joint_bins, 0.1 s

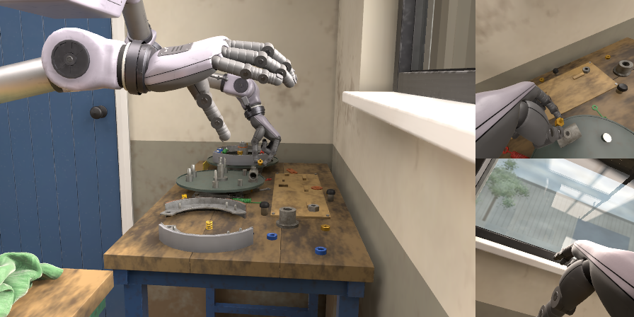R joints -37 8 140 6 -20 19, 380 -255 310, 70 26 -67, 71 -17 68, 96, tips 15 -12 123, 26 105 124, 5 106 125, -16 106 122, -40 102 103. L joints -19 51 100 61 -54 10, 351 461 95, -26 -28 -92, -96 1 27, 4, tips 14 -33 124, 22 -60 126, 5 -44 65, -12 -42 58, -28 -39 53. Torso joints 618. Base. Camera 423 -826 346, -11 98 -19, 99 11 0

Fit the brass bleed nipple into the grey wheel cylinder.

128 128 128 128 128 127 255 128 128 128 128 128 128 128 128 128 128 128 128 128 128 128 137 130 108 168 114 92 0 128 128 128 128 128 128 128 128 128 128 128 128 128 128 128 128 128 128 128
